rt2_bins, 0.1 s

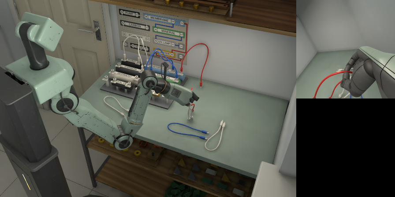R 602 -266 221, 68 8 -73, 5 -100 -5, 0, tips 22 48 128, 25 66 129, 8 54 76, -13 51 68. Base. Camera -414 -946 1249, 55 52 -65, 66 -75 -4

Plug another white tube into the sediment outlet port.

0 130 127 138 129 123 129 255 128 128 128 128 128 128 128 128 128 128 128 128 128 128 128
